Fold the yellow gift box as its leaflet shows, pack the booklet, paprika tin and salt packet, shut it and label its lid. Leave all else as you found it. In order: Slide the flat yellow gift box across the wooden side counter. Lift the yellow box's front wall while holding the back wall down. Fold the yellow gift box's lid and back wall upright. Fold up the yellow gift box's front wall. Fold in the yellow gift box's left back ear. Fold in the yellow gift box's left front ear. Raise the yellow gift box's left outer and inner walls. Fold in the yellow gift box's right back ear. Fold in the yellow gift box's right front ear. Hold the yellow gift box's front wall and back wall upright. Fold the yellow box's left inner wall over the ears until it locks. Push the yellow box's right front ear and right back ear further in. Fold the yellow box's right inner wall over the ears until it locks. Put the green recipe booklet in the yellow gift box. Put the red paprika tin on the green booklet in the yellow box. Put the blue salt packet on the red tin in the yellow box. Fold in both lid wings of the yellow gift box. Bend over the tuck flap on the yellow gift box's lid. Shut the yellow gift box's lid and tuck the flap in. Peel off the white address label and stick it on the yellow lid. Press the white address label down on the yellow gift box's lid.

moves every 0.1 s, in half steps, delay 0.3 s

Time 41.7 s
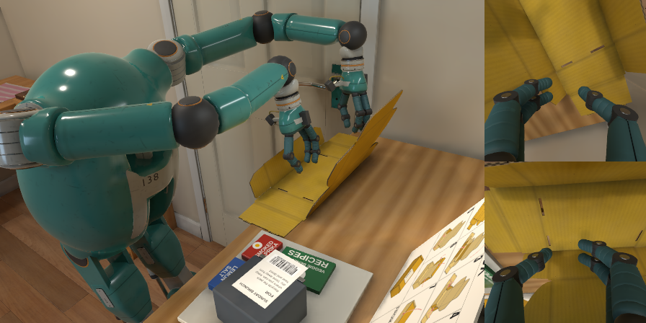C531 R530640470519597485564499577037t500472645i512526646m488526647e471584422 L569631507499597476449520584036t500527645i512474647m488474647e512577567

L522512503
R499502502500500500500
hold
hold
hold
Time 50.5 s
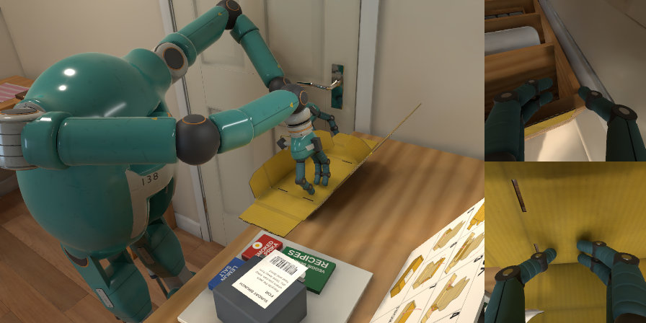C531 R533653468520597486564498577029t500479644i512524643m488525646e471591423 L560663544569569478559464572036t500527646i512474647m488474647e483571597

L494420487508500494500
L486420478510500495500
L480424466509498499500
L474430457505496504500
L478444461492496516500
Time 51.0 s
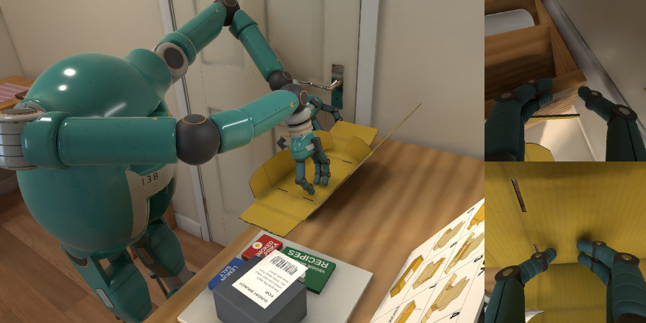C531 R533653468520597486564498577029t500479644i512524643m488525646e471591423 L561649541572567480558459571036t500527646i512474647m488474647e480563597

L485460465478498528500
R498528495 L488468466467498533500
L490472461464498536500
Rt500495502 L492478455464498538500
L494484451462500538500m500499500
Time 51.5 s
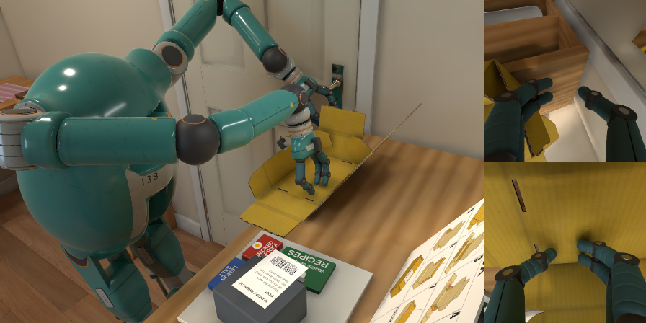C531 R533653468520597486564498577029t500479644i512524643m488525646e471591423 L554634531562574476561473574036t500527646i512474647m488474647e475556597

L496492439461500533500
L498500432466498524500
L504512440480498504500
L508518452495496484500
L507518462501496479500
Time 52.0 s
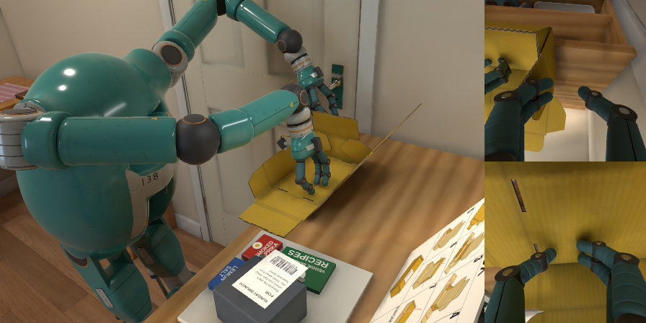C531 R533653468520597486564498577029t500478644i512524643m488525646e471591423 L551628517538578450562519576035t500527646i512475646m488474647e480560596

L505510479500498487500i500497501
hold
L503504499i500495501
L503504499i500495501
hold
